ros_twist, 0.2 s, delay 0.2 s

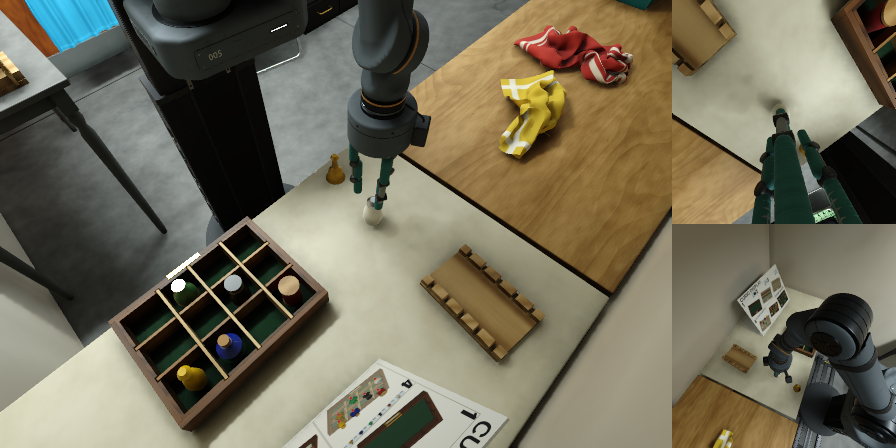R 459 96 98, -1 -1 -100, 14 -99 1, 44. Base. Camera 780 -206 672, -45 30 -84, 59 80 -3

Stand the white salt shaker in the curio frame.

twist: {linear: {x: -0.001, y: 0.003, z: -0.004}, angular: {x: 0.00, y: 0.00, z: 0.00}}
gripper: {position: 0.045}
cmd_vel: {linear: {x: 0.000, y: 0.000}, angular: {z: 0.00}}
